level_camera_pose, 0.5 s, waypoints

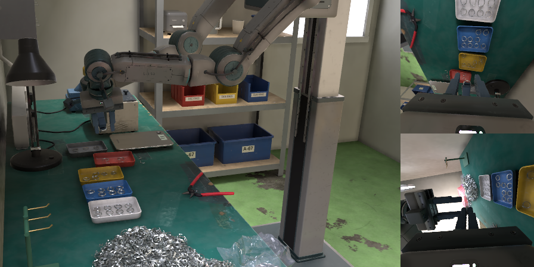R -275 462 1344, 32 34 -89, -2 94 35, 4. L -260 453 1299, -2 94 35, -95 9 -30, 34. Camera 657, 1 33 94, 100 -4 0
R431616586532534411498594535004 L435613575498594535405509470034

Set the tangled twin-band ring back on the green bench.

R431616586532534411498594535000 L433616580498594535405510469034
